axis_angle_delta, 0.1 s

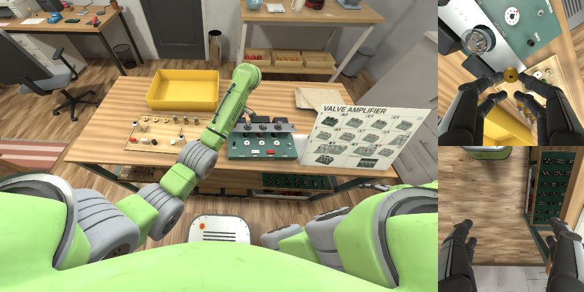R 217 -594 868, 0 0 -100, 100 3 0, 126, tips 18 -74 147, 18 74 147, -18 74 147, -18 -74 147. L 566 -37 921, 10 14 -99, -79 61 1, 23, tips 18 19 147, 18 -20 147, -18 -14 145, -18 13 145. Base. Camera 101 0 1463, 52 2 -86, 4 -100 0

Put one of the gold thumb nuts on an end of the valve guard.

right position: 0.0 0.0 0.0; index: 0.0 0.0 0.0; middle: 0.0 0.0 0.0; ring: 0.0 0.0 0.0
left position: 0.0 0.0 -0.3; rotation: -0.55 -0.61 -0.58 0.1; gripper: 0.8; thumb: 0.0 -0.4 -0.1; index: 0.0 0.5 -0.1; middle: 0.0 -0.1 0.0; ring: 0.0 0.1 0.0
base: 0.0 0.0 0.0
